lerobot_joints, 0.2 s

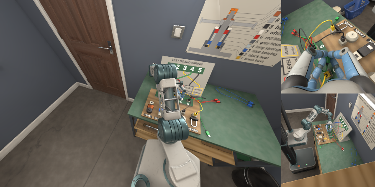R joints -35 8 48 85 81 59 -142, 530 36 96, -23 -69 -68, -28 72 -64, 17, tips 0 -14 155, 12 0 154, 0 22 157, -21 0 157. Torso joints 561. Base. Head 20 52. Camera 11 188 706, 58 21 -79, 33 -94 0
{"j1.pos": -35.5, "j2.pos": 8.2, "j3.pos": 48.0, "j4.pos": 85.2, "j5.pos": 80.7, "j6.pos": 58.9, "j7.pos": -142.3, "grip.pos": 11, "thumb_x.pos": 0.0, "thumb_y.pos": -14.2, "thumb_z.pos": 155.3, "index_x.pos": 12.1, "index_y.pos": 0.0, "index_z.pos": 154.1, "middle_x.pos": 0.0, "middle_y.pos": 22.3, "middle_z.pos": 157.1, "ring_x.pos": -20.6, "ring_y.pos": 0.0, "ring_z.pos": 157.4, "t1.pos": 561.2, "forward.pos": 0.0, "left.pos": 0.0, "turn_left.pos": 0.0, "pan.pos": 19.5, "tilt.pos": 52.1}

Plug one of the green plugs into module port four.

{"j1.pos": -35.9, "j2.pos": 8.5, "j3.pos": 46.1, "j4.pos": 88.5, "j5.pos": 76.9, "j6.pos": 56.2, "j7.pos": -143.2, "grip.pos": 2, "thumb_x.pos": 0.0, "thumb_y.pos": -14.6, "thumb_z.pos": 154.8, "index_x.pos": 12.3, "index_y.pos": 0.0, "index_z.pos": 153.9, "middle_x.pos": 0.0, "middle_y.pos": 13.3, "middle_z.pos": 153.5, "ring_x.pos": -12.4, "ring_y.pos": 0.0, "ring_z.pos": 153.9, "t1.pos": 561.2, "forward.pos": 0.0, "left.pos": 0.0, "turn_left.pos": 0.0, "pan.pos": 19.5, "tilt.pos": 52.0}
